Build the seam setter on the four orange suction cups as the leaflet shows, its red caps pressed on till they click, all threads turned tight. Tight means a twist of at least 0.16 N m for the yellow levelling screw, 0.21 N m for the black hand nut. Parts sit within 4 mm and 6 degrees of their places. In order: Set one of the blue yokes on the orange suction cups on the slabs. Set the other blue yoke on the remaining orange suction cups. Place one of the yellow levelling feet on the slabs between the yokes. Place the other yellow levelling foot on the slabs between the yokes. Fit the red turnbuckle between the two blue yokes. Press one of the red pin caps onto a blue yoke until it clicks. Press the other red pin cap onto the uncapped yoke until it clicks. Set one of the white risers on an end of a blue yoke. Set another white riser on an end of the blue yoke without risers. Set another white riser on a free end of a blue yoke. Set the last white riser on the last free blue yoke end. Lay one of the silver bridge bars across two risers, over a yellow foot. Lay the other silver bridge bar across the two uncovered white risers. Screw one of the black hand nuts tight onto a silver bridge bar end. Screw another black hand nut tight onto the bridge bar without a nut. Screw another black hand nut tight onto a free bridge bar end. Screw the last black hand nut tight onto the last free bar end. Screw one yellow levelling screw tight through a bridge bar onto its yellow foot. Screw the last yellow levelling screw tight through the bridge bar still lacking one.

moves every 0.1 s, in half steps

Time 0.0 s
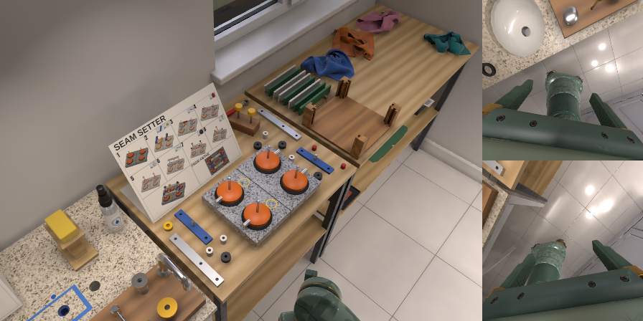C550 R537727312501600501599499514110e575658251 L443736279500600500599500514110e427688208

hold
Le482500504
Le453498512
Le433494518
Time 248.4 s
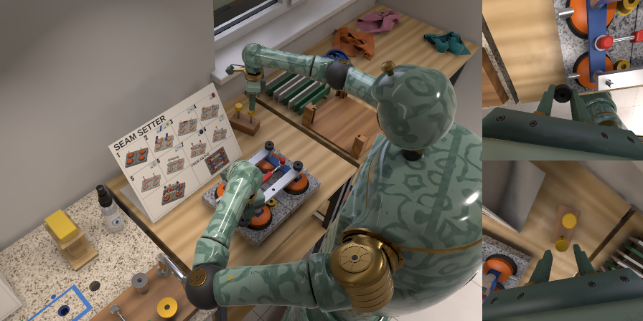C550 R514749525499600501498499600041e581691496 L505753401499600501592500540029e485701332

L536438545500466500500e494454563
L538440547500466500500e496448563
L536442545500466500500e500446560
L534450541500468500500
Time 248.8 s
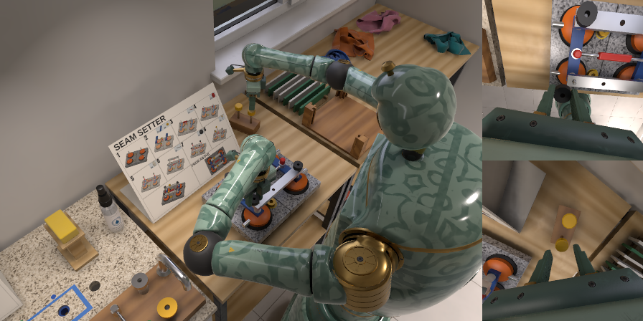C550 R514749525499600501498499600041e581691496 L514738412499600501576500564029e484689346

L525478528502480500500
L513508515502490498500
hold
L500504500500498500500
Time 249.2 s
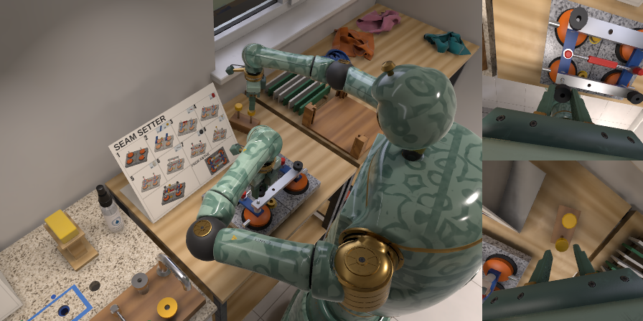C550 R514749525499600501498499600041e581691496 L518737416500600501569499572029e485687351

hold
L502500500
hold
hold
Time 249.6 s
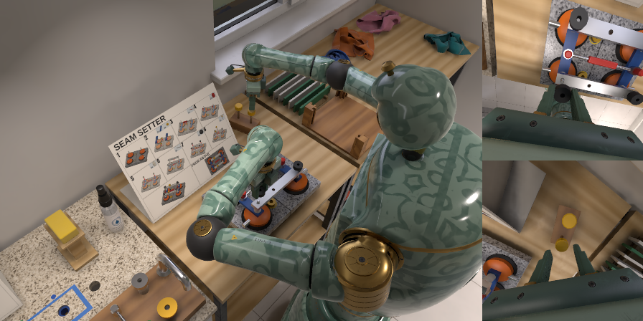C550 R514749525499600501498499600041e581691496 L518737416500600501569500572029e485687351

L498512500
L498526500
L498534500
L498534500
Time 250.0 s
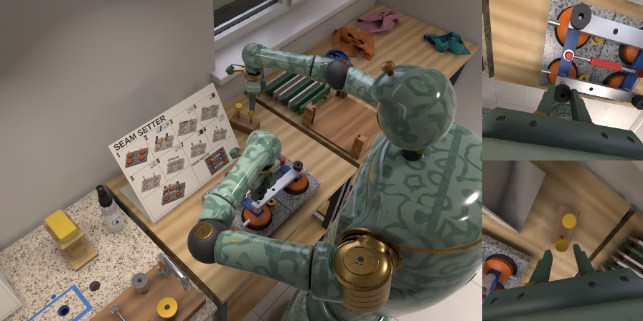C550 R514749525499600501498499600041e581691496 L517742417500600501569500572029e486691350

L500526500
L502518500
hold
hold
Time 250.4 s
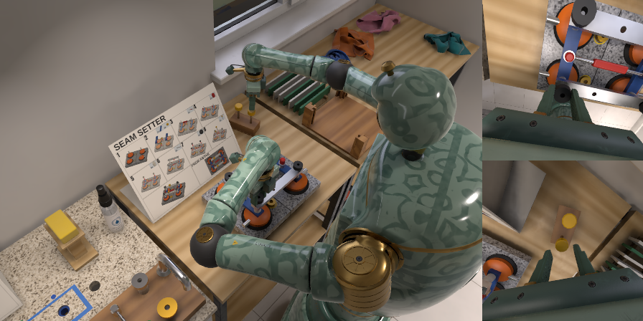C550 R514749525499600501498499600041e581691496 L517746417500600501569500572029e487694350

hold
L500506498
L500510498500504500500e506518497
L500508500500526500500
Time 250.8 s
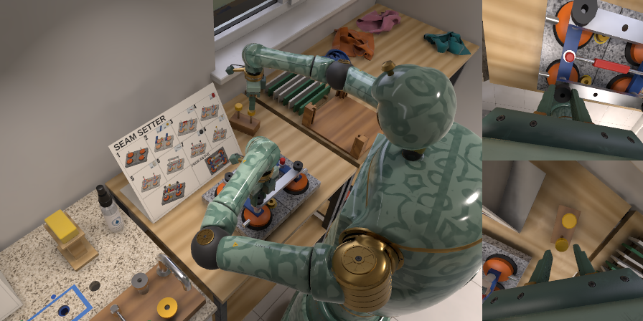C550 R514749525499600501498499600041e581691496 L517747417500600501572499570029e487695349

L500504500500552500500
L500504500500580500500
L500504500500602500500e510528497
L500504500502612500500
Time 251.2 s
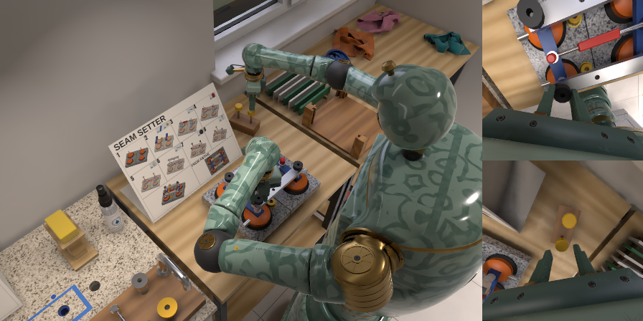C550 R514749525499600501498499600041e581691496 L517747417500600501599500513029e489699349

L500504500502612500500
L500504500500612502500e514532499
L500504500500614502500
L498504500500612500500e516532501
